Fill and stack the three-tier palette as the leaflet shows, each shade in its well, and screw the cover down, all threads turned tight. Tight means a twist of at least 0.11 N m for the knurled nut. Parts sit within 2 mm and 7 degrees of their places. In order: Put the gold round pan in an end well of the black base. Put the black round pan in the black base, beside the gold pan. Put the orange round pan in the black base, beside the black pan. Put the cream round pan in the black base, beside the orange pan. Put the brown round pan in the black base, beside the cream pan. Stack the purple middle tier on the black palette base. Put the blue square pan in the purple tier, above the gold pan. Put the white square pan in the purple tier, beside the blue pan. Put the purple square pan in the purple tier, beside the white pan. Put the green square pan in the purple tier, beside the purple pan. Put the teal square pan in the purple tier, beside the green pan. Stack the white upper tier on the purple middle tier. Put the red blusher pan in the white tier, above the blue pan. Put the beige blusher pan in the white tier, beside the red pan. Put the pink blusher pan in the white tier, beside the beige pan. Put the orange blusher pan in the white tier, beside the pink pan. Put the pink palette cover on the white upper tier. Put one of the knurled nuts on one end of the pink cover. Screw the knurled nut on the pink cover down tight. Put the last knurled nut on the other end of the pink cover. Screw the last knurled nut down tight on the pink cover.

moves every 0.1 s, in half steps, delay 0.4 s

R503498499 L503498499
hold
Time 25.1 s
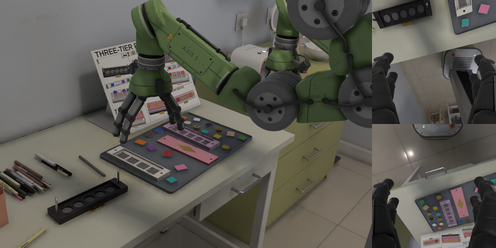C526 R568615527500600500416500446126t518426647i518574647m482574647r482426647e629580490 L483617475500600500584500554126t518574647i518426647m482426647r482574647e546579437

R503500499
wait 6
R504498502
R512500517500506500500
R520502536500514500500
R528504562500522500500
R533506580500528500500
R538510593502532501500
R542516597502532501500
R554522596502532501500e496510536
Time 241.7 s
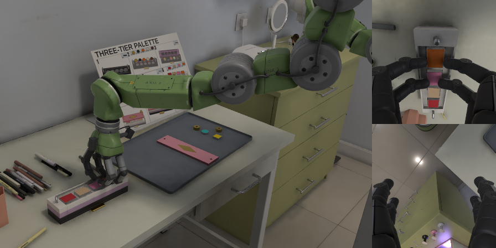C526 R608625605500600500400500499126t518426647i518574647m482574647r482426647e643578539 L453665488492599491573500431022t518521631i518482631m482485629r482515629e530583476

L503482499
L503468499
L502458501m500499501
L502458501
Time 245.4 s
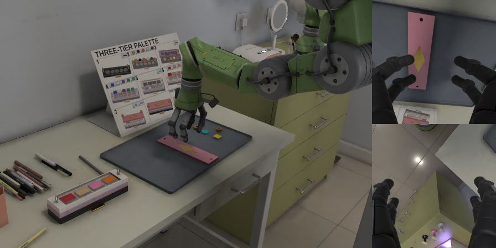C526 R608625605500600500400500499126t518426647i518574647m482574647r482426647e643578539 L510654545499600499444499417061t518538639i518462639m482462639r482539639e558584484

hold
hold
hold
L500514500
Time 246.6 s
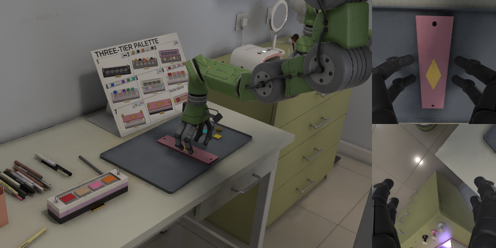C526 R608625605500600500400500499126t518426647i518574647m482574647r482426647e643578539 L514669549501600499438500421061t518538639i518462639m482462639r482539639e557588487

hold
L501504498t500498497i500503496m500503496r500497496
L501506498t500493492i500508491m500508491r500491491
Lt500490495i500504500m500504500r500496500
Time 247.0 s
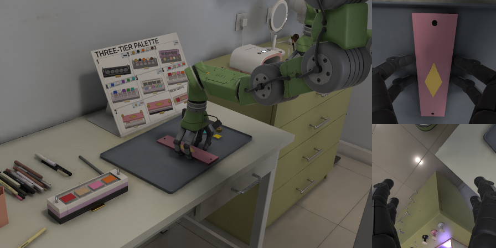C526 R608625605500600500400500499126t518426647i518574647m482574647r482426647e644578539 L514673549500600500438500421060t518538639i518462639m482462639r482539639e556589488

Lt500492499i500510499m500510499r500489499
L503498499t500489500i500519498m500519498r500482498
Lt500488498i500523494m500522494r500479494
Li500521494
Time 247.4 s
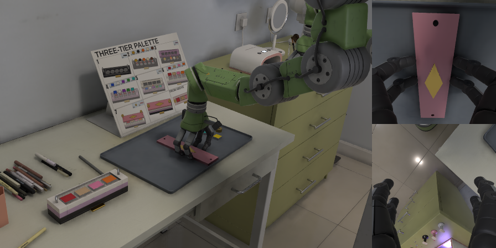C526 R608625605500600500400500499126t518426647i518574647m482574647r482426647e643578539 L514674549500600500438500421052t518534634i518466634m482466634r482534634e556589488

L502504496i500518494m500518494r500480494
Lt500492498i500512497m500512497r500486497
Lt500496500i500507499m500507499r500491499
Lt500499500i500502500m500502500r500496500
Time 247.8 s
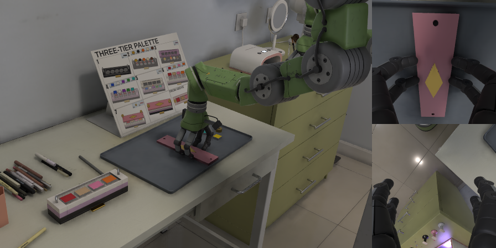C526 R608625605500600500400500499126t518426647i518574647m482574647r482426647e643578539 L514673549500600500438500421049t518533636i518468636m482468636r482533636e556589488

hold
Lt500497499i500504499m500504499
Li500506499m500506499r500493498
Lt500496499i500507498m500507498r500492498
Lt500495499i500508498m500508498r500491498
Li500509498m500509498r500490498
Lt500494499i500510498m500510498r500489497
Lt500493499i500511498m500511498r500488497
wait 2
L502484496
L502462496t500493498r500488497
L499436497500496500500t500496498i500507497m500507497r500493497
L495420496500490500500t500496497i500508496m500508496r500491496
L482428478500478500500t500495497i500509496m500509496r500490496
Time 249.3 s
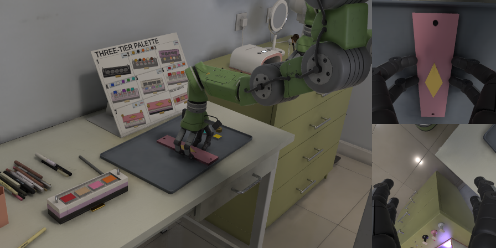C526 R608625605500600500400500499126t518426647i518574647m482574647r482426647e643578539 L514673549500600500438500421050t518533637i518467636m482468636r482533637e556589488

L465446461500468500500t500493497r500489496
L451468448498464499500i500510496m500511496r500488496
L443480442498462499500t500492497i500512496m500512495r500487495e489498486
L441488441500462500500m500513495
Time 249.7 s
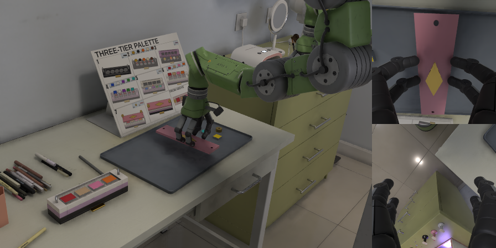C526 R608625605500600500400500499126t518426647i518574647m482574647r482426647e643578539 L513660548500600500442500418046t518532636i518470635m482470636r482531636e557586486

L442488440499462502500
L444488440499462502500
L444488440499462502500
L444490440500462500500
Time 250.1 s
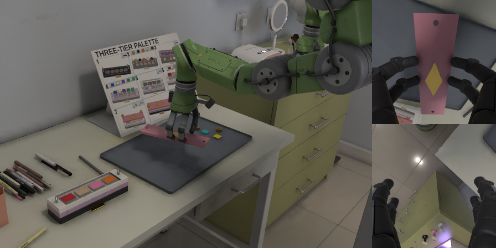C526 R608625605500600500400500499126t518426647i518574647m482574647r482426647e643578539 L503654538500600500466500406046t518532635i518470635m482470636r482531636e556583483

L444490440498462499500
L444490440497462501500
L444488440499462502500
L444488440499464502500
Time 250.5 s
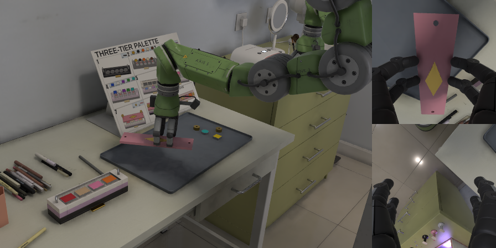C526 R608625605500600500400500499126t518426647i518574647m482574647r482426647e643578539 L490652525500600500493500400046t518532635i518470635m482470636r482531635e553583480

L444488440499464502500
L443488442499462502500
L443488442499462502500
L444488440499462502500
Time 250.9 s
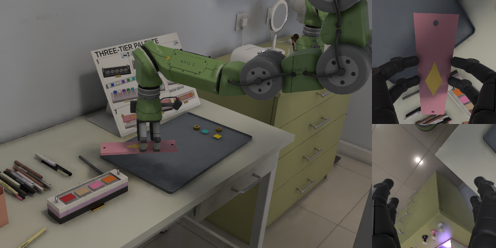C526 R608625605500600500400500499126t518426647i518574647m482574647r482426647e643578539 L477650512501600500524500403046t518532635i518470635m482470636r482531635e546581478

L444488440499462502500
L446488441499462502500
L445492443499464502500
L451508448499472502500
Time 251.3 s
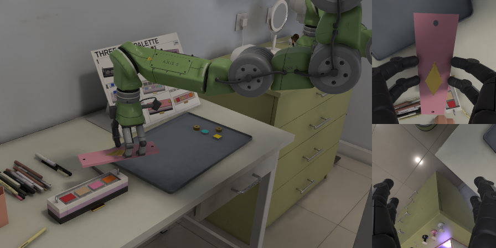C526 R608625605500600500400500499126t518426647i518574647m482574647r482426647e643578539 L466648501500600500546500411046t518532635i518470635m482470636r482531635e540579477

L461522457499482502500
L479532475
L493530492499498502500
L503520499
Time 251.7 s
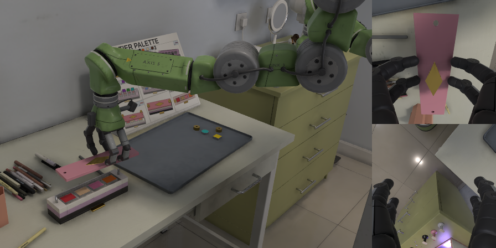C526 R608625605500600500400500499126t518426647i518574647m482574647r482426647e643578539 L454647489500600500568500427046t518532635i518470635m482470636r482531635e530576474

hold
hold
hold
hold
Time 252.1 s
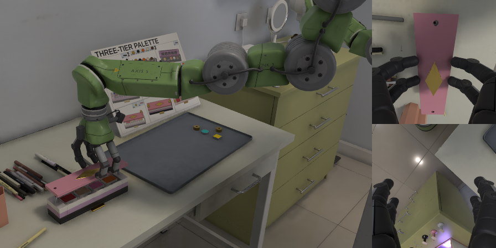C526 R608625605500600500400500499126t518426647i518574647m482574647r482426647e643578539 L450654484501600499572499431046t518532635i518470635m482470636r482531635e524576473

hold
L502498501
hold
L502498501
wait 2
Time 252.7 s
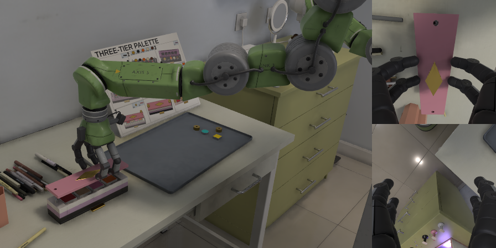C526 R608625605500600500400500499126t518426647i518574647m482574647r482426647e643578539 L450654485500600499572500431046t518532635i518470635m482470636r482531635e525577473

hold
L503504499
L503512499500498500500
L503514499499498502500
L502512501
L504510502
L504508500
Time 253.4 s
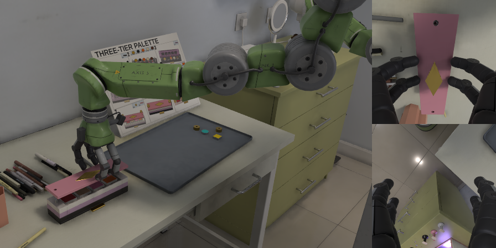C526 R608625605500600500400500499126t518426647i518574647m482574647r482426647e643578539 L450655485500600499572500431046t518532635i518470635m482470636r482531635e525577473

L503506499
L503504499
hold
hold
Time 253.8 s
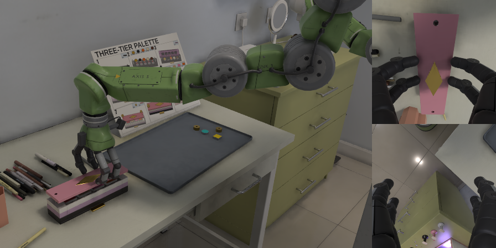C526 R608625605500600500400500499126t518426647i518574647m482574647r482426647e643578539 L450658485500600499573500431046t518532635i518470635m482470636r482531635e524578473

hold
L503500499500498500500
L501504498
L501506498
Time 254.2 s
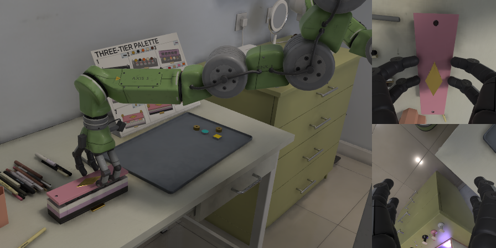C526 R608625605500600500400500499126t518426647i518574647m482574647r482426647e643578539 L450659485499600499573500431046t518532635i518470635m482470636r482531635e524579473

L502506501
hold
hold
hold
L501496498
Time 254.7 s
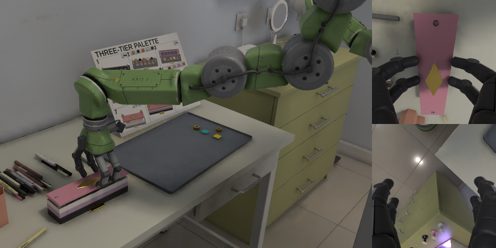C526 R608625605500600500400500499126t518426647i518574647m482574647r482426647e643578539 L450660485500600499573500432046t518532635i518470635m482470635r482531635e524579473

L500494496
L501494498
L504496502
hold
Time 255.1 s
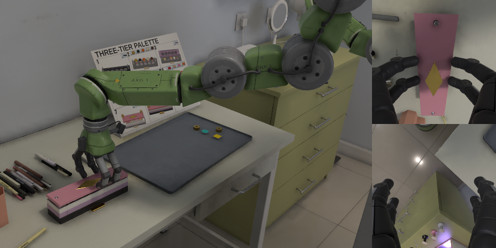C526 R608625605500600500400500499126t518426647i518574647m482574647r482426647e643578539 L450661485500600499573500432046t518532635i518470635m482470635r482531635e524579473

L505498503
L504498500
L504498497
L501498498
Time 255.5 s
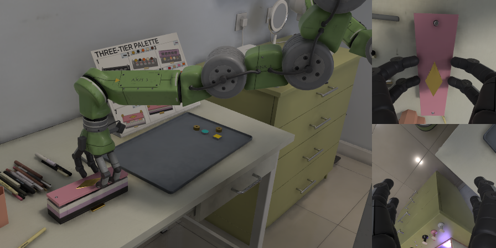C526 R608625605500600500400500499126t518426647i518574647m482574647r482426647e643578539 L450661485500600499573500432046t518532635i518470635m482470635r482531635e524579473

L499496502
L499498502
L502498501
L503500499
hold
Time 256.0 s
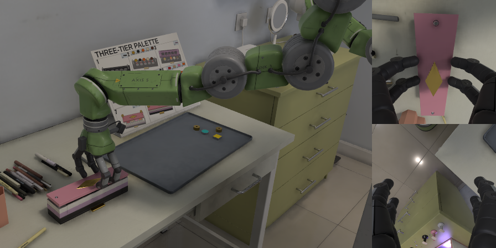C526 R608625605500600500400500499126t518426647i518574647m482574647r482426647e643578539 L450661485500600499573500432046t518532635i518470635m482470635r482531635e524579473

L503498499
hold
hold
L503502499
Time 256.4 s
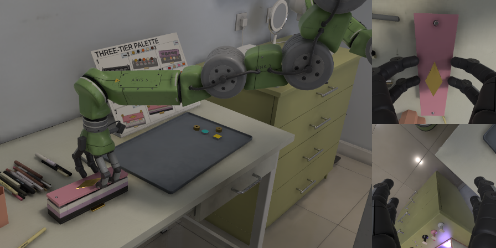C526 R608625605500600500400500499126t518426647i518574647m482574647r482426647e643578539 L450661485500600499573500432046t518532635i518470635m482470635r482531635e524579473

L503508499
hold
hold
hold
L503502499t500494500i500510498m500511497r500488498
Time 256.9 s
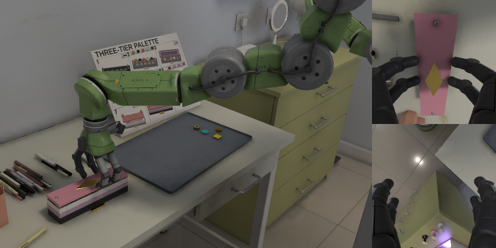C526 R608625605500600500400500499126t518426647i518574647m482574647r482426647e643578539 L450661485500600499573500432046t518532635i518470635m482470635r482531635e524579473

Lt500503506i500499507m500500506r500500507
Lt500521512i500478513m500479513r500521513
Lt500537511i500463512m500465512r500533512
Lt500532505i500462504m500465505r500535505
hold
Lt500509499i500489498m500487498r500513498
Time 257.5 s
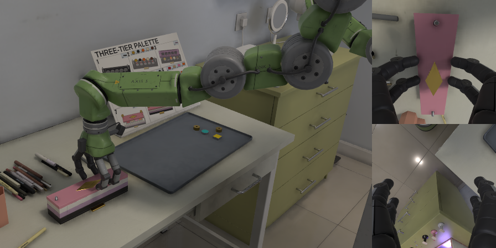C526 R608625605500600500400500499126t518426647i518574647m482574647r482426647e643578539 L449661485499600499573500432047t518533639i518470639m482469639r482531639e523579473

Lt500505499i500496499
Lt500504499
Lt500500499m500500499r500500499
L502484501t500491500i500506500m500507500r500493500
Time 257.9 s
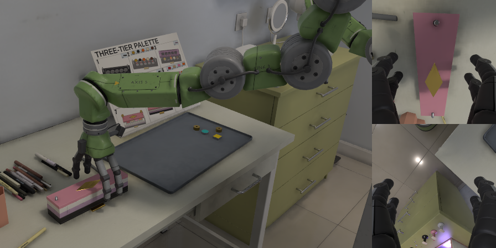C526 R608625605500600500400500499126t518426647i518574647m482574647r482426647e643578539 L449663485500600499573500432122t518569648i518430647m482433648r482567648e523579473

L502464501t500487500i500512500m500512500r500488500
L507442508499502502500t500488500i500512500m500512500r500488500
L515428520499506502500t500493500i500511500m500511500r500489500
L531438546500510500500t500495500i500511500m500511500r500489500
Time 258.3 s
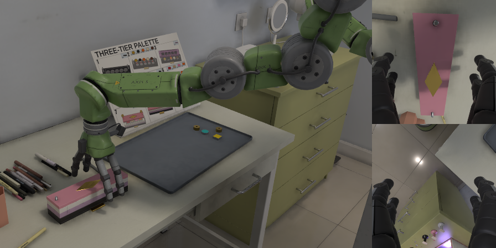C526 R608625605500600500400500499126t518426647i518574647m482574647r482426647e643578539 L450662485499600499573500432126t518574647i518426647m482426647r482574647e524579473

L548466576500514500500t500496500i500511500m500511500r500489500
L559490596498518499500t500495500i500511500m500511500r500489500
L560500602498518499500t500493500i500511500m500511500r500489500
Re499498502 L560502602500518500500t500492500i500511500m500511500r500489500e532512531
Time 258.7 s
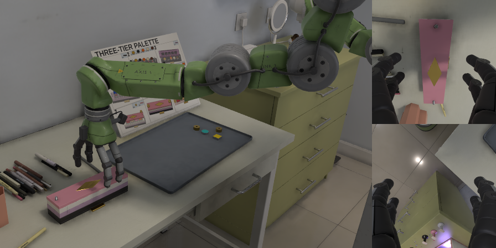C526 R608625605500600500400500499126t518426647i518574647m482574647r482426647e643578539 L451650488498600499571501430101t518559647i518441647m482442647r482558647e529576474

L561504600500518500500t500492500i500511500m500512500r500488500
L562502598500518500500t500492500i500512500m500512500r500488500
L562500598500518500500t500491500i500512500m500512500r500488500
L561502600500518500500t500491500i500512500m500512500r500488500
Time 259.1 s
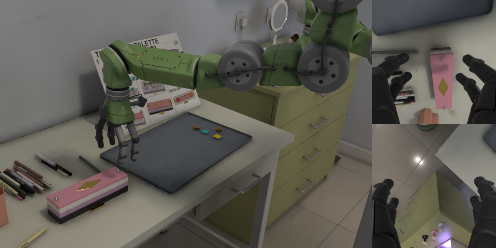C526 R608625605500600500400500499126t518426647i518574647m482574647r482426647e643578539 L463648507497600498562500422080t518551647i518455647m482455647r482545647e537577481

L560502602502518501500t500489500i500512500m500511500r500489500
L561502600502518501500t500488500i500506500m500506500r500494500
L562502598500518500500t500488500i500504500m500504500r500496500
L560502597500518500500t500498499i500504499m500504499r500496499
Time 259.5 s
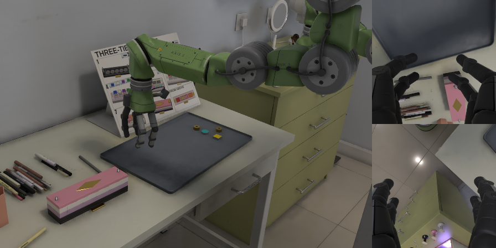C526 R608625605500600500400500499126t518426647i518574647m482574647r482426647e643578539 L474649526497600497553500415059t518542647i518467647m482468647r482533647e541578485

L560502597502518501500t500496498i500510497m500510497r500490497
L559500599502518501500t500496500i500501500m500501500r500499500
L562500598502518501500t500496501m500498501r500502501
L560500597502518501500t500497501
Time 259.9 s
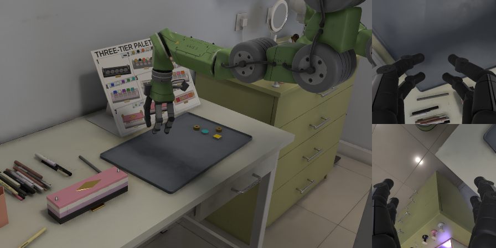C526 R608625605500600500400500499126t518426647i518574647m482574647r482426647e643578539 L487650547495600497542499409035t518528647i518477647m482477647r482523647e543577494

L560502597502518501500t500498500
L557506591502516501500i500499500
L549514579502512501500m500499500
L536522555502508501500
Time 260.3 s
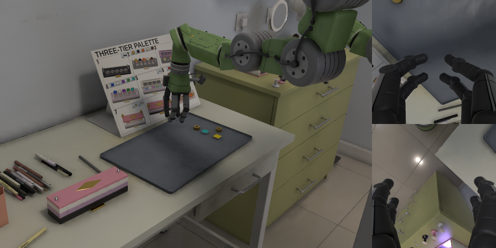C526 R608625605500600500400500499126t518426647i518574647m482574647r482426647e644578539 L499650568494600498529499404027t518524646i518481646m482481646r482519646e545575506

L519528529
L506524510
L500510500
hold
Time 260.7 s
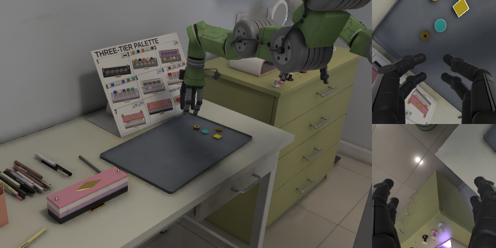C526 R608625606500600500400500499126t518426647i518574647m482574647r482426647e644578538 L511652587493600498519499402027t518522647i518479647m482479647r482521647e547570520

hold
hold
L501500498
L501504498
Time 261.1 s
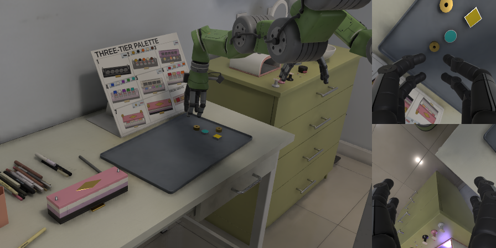C526 R608625605500600500400500499126t518426647i518574647m482574647r482426647e644578538 L513657591493600499517500401027t518522647i518479647m482478647r482521647e547570524

L501516498
L501530498
L502542496
L499542497500502500500
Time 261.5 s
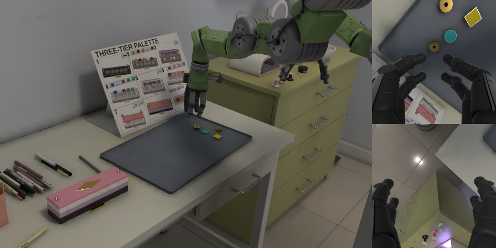C526 R608625605500600500400500499126t518426647i518574647m482574647r482426647e644578538 L513657591493600499517500401027t518522647i518479647m482478647r482521647e547570524

L499538497
L499530497
L502522496
L501512498
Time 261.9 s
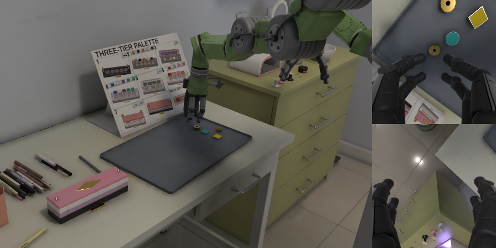C526 R608625605500600500400500499126t518426647i518574647m482574647r482426647e644578538 L513663591493600499517500401027t518522647i518479647m482478647r482521647e546571526

L502504496
L502500496
hold
hold
